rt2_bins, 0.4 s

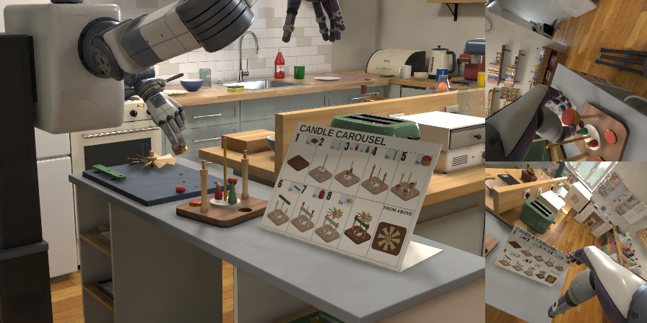R 409 -394 506, 0 0 -100, 100 0 0, 96, tips 15 -12 123, 21 106 124, 4 106 125, -13 107 122, -28 104 102. L 351 45 212, 44 -14 -89, 29 96 -1, 31, tips 15 -24 124, 24 -69 125, 6 -69 125, -10 -43 56, -22 -42 51. Base. Camera -543 -1424 563, 59 78 -23, 80 -60 0

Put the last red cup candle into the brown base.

0 128 128 128 128 128 128 0 128 128 128 128 128 128 128 128 128 128 128 128 128 128 128 142 81 171 135 148 96 213 128 128 128 128 128 128 128 128 128 128 128 128 128 128 128 128 128 128
